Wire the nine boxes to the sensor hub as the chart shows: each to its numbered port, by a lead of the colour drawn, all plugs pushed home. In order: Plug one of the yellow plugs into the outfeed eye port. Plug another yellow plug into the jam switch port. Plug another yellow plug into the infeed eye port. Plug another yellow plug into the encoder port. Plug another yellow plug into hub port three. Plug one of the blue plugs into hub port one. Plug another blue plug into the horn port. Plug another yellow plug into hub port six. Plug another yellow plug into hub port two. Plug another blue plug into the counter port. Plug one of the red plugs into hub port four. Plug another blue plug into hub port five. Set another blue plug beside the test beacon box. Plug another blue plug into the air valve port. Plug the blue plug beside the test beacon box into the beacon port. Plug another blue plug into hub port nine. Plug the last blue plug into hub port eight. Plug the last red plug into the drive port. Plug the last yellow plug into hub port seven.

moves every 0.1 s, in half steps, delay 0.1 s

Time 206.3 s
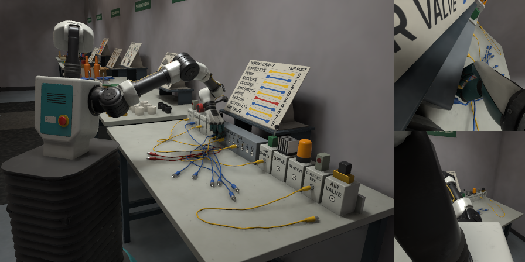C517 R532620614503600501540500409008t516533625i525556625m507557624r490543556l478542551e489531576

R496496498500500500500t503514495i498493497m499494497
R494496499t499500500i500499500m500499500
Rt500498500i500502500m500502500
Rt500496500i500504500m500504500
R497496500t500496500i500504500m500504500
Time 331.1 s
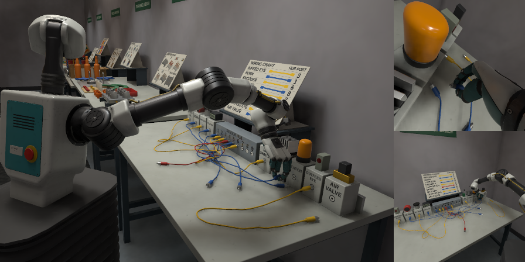C517 R577616491501600501540501408006t508534623i524555625m507556625r490543556l478542550e513535464

R474496450498550501500t507519494m499488494
R476498448500552503500t506518494
R475498447500554503500
R475498447498554501500t506519494m498489494
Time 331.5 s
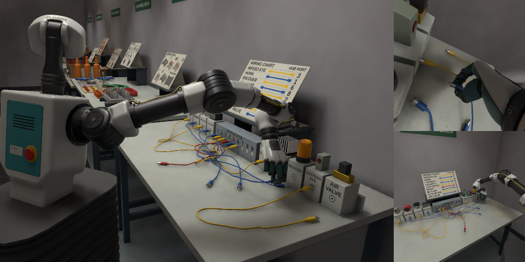C517 R573616481500600501507501400008t511533623i524555625m508556626r490543556l478542550e515537458

R478498454500546500500i498492497
R483496468500532500500t506520493
R489496481500518500500
hold
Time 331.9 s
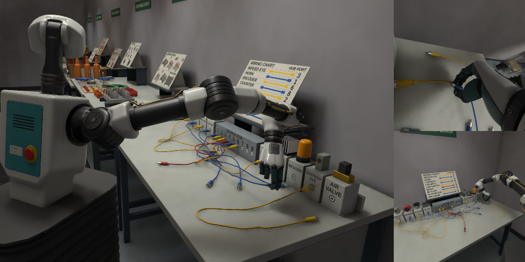C517 R569616473500600501478501402009t512532624i524556625m507556625r490543556l478542550e516540452

hold
hold
Rt506521493
hold
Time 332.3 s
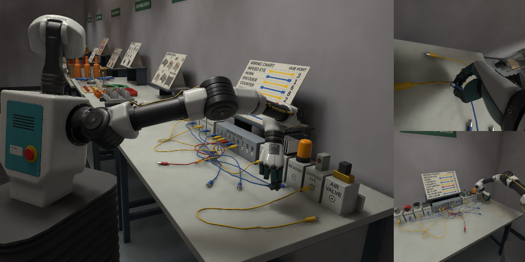C517 R569616473500600500477500403009t513532624i524556625m507556625r490543556l478542550e516541452

hold
hold
hold
hold
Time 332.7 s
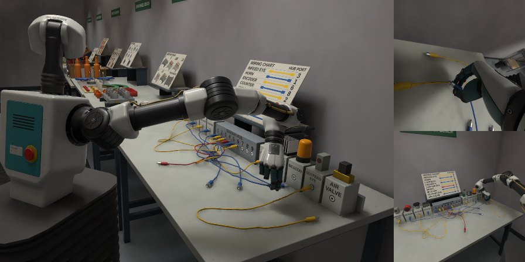C517 R569616473500600500477500403009t515531624i524556625m507555625r490543556l478542550e516540452

hold
hold
B501498497
B503490484
B506480466
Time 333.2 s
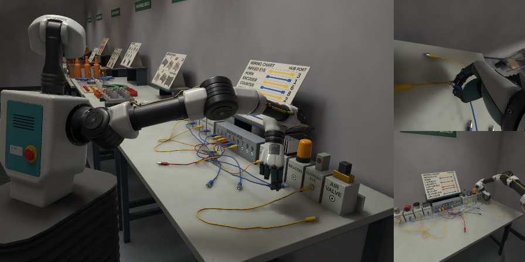C517 R569616472500600500476500403009t515531624i524556625m507555625r490543556l478542550e516540451

B508471453
B508468449
B507473456
R490490500500500500500 B505483472
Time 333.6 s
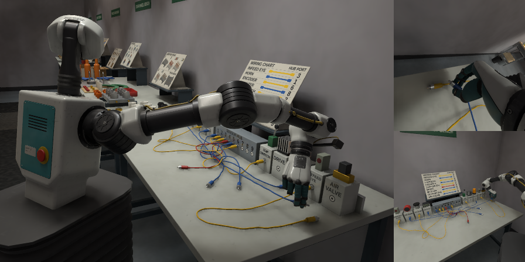C517 R583617444500600500463500407009t516531624i524557625m507554624r490543556l478542550e526541434

hold
Rt501521493m498492496
hold
R499500496
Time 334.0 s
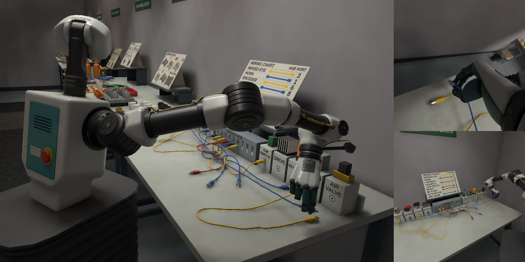C517 R584616439500600500460500408009t517531624i524557625m507554624r490543556l478542550e528540426

hold
hold
hold
hold
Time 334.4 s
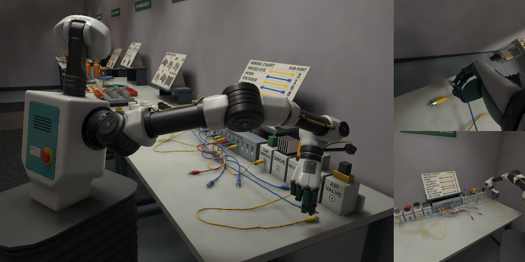C517 R585616438500600500460500408009t516531624i524557625m505554624r490543556l478542550e529541427

Rt501522492
hold
hold
hold
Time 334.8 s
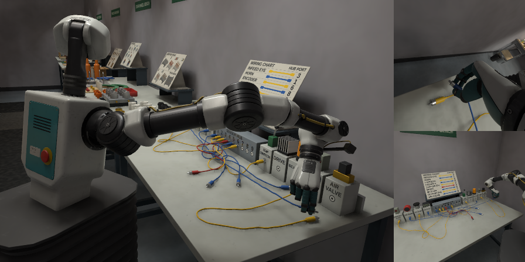C517 R585616438500600500460500408009t516531624i524557625m505554624r490543556l478542550e529541427

hold
R497494502500492500500t500521493m500492496
R496494508500480500500
R497492517500460500500
R497492524500442500500
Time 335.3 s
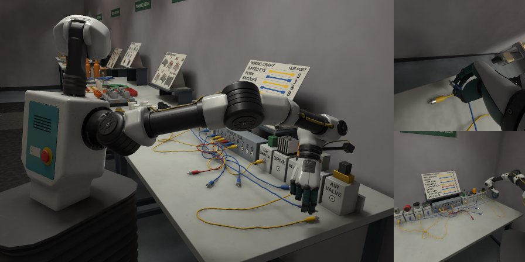C517 R585616439500600500466500406009t515531624i524557625m506554625r490543556l478542550e528540427

R497490527500434500500
R497492527500434500500
R497492527500434497500
R498492526500436497500
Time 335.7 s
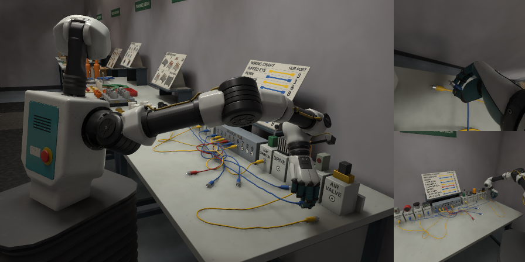C517 R585615444499600500508500400009t515531624i524557625m506554625r490543556l478542550e526537422

R498492521500450500500
R498494514500468500500
R497496507500484500500
hold
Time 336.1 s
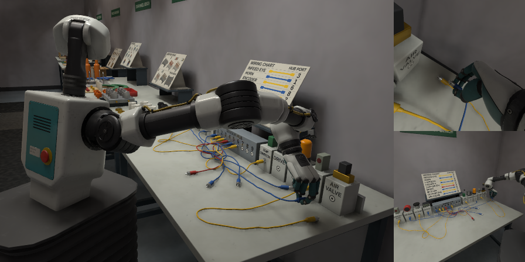C517 R585614449500600500542500409009t515531624i524557625m506554625r490543556l478542550e525538416

hold
R535496512500496500500
R574498526500490503500
R598506539497486502500
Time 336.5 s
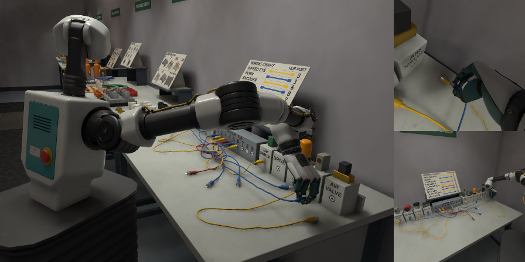C517 R587614450499600500545500411009t515531624i524557625m506554625r490543556l478542550e525536418

R591516539498486501500
R559522525500490500500
R523520508t499522493m500493497
R500510497
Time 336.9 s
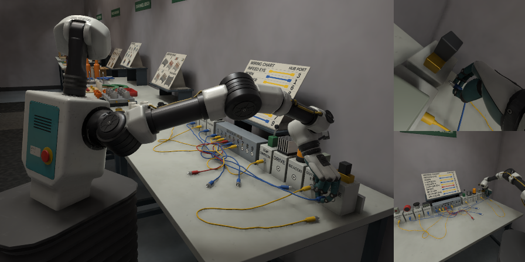C517 R604618457497600498553500415009t515531624i524557625m506554625r490543556l478542550e529537440

hold
hold
hold
R497498500
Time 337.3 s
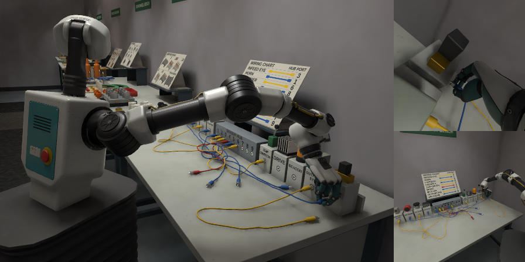C517 R605620457498600499553500415009t515531625i524557625m506555625r490543556l478542550e529538441

hold
hold
R505494504
R516494509498500501500
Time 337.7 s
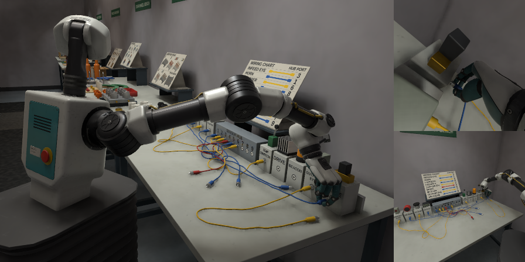C517 R605620457498600499553500415009t515531625i524557625m506555625r490543556l478542550e529538441

R517496510
R510496508
R508494504
R507494503
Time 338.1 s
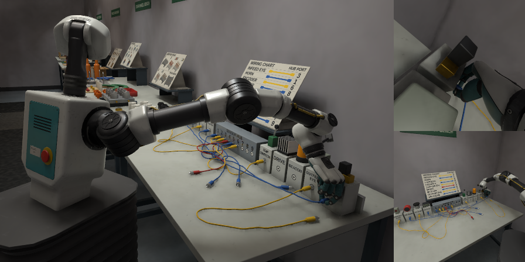C517 R608620459497600498553500415009t515531625i524557625m506555625r490543556l478542550e530541446

hold
hold
hold
R503496500t503526490i498490495m499490494
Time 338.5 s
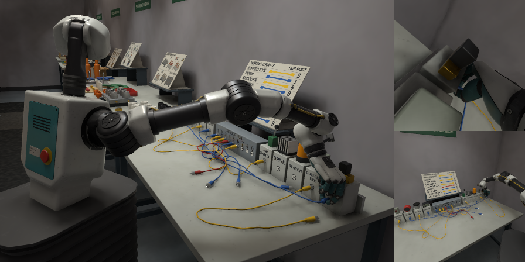C517 R609620460497600498553500415009t513531625i524556625m506555625r490543556l478542550e530542447

Rt504527489i498489495m499489494
R505494504
R508494504
R511494505
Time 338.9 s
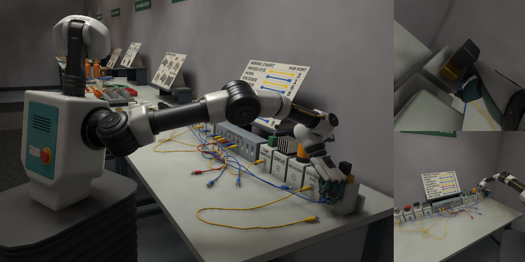C517 R609620460497600498552500415009t513531624i524556625m505555625r490543556l478542550e530542448

R513494505
R515494507
R515494507
hold
